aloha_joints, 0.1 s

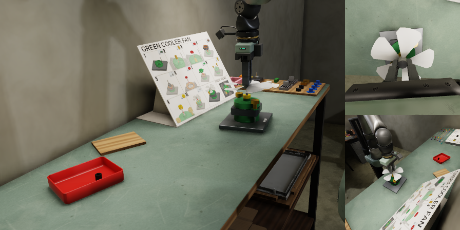R joints 27 15 9 112 -3 53 -25, 461 -149 147, 0 0 -100, 13 -99 0, 20. Torso joints 508. Base. Camera 79 846 404, 53 -78 -33, -84 -54 -7
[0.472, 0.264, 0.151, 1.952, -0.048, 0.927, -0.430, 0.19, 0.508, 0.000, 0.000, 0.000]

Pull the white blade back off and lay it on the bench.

[0.472, 0.262, 0.151, 1.947, -0.047, 0.936, -0.431, 0.00, 0.508, 0.000, 0.000, 0.000]
